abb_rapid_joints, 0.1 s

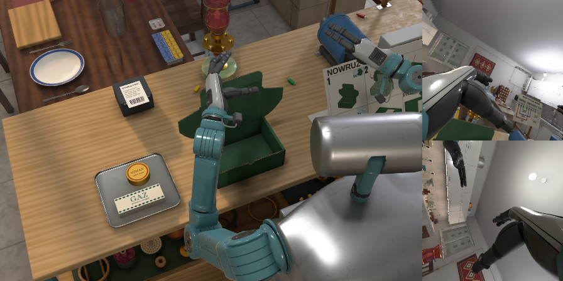R joints 43 80 -29 131 -31 -13 79, 509 -242 458, 96 21 -20, 3 62 78, 96, tips 15 -12 123, 21 106 124, 4 106 125. L joints 40 9 -12 129 32 -59 68, 509 56 460, 36 -92 -12, -86 -28 -43, 96, tips 15 12 123, 21 -106 124, 4 -106 125. Torso joints 345. Base. Camera -350 465 1367, 59 -22 -78, -39 -92 -4
T_ROB_R: MoveAbsJ [43.1,80.3,-29.1,130.8,-30.7,-12.9,79.3], vmax, fine, tool0;
T_ROB_R: g_MoveTo 96.0;
T_ROB_R: Set_thumb [15.0,-12.0,123.1];
T_ROB_R: Set_index [21.2,105.7,124.2];
T_ROB_R: Set_middle [4.1,106.4,125.3];
T_ROB_L: MoveAbsJ [40.5,8.5,-11.6,129.2,31.5,-58.9,67.7], vmax, fine, tool0;
T_ROB_L: g_MoveTo 96.0;
T_ROB_L: Set_thumb [15.1,11.9,123.1];
T_ROB_L: Set_index [21.2,-105.6,124.3];
T_ROB_L: Set_middle [4.1,-106.1,125.3];
Set_torso [345.5];
Set_base [0.0,0.0,0.0];

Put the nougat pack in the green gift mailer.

T_ROB_R: MoveAbsJ [46.6,71.3,-34.2,130.0,-18.7,-29.7,90.3], vmax, fine, tool0;
T_ROB_R: Set_index [21.2,105.6,124.3];
T_ROB_R: Set_middle [4.0,106.3,125.3];
T_ROB_L: MoveAbsJ [40.5,8.5,-11.6,129.2,31.6,-58.9,67.7], vmax, fine, tool0;
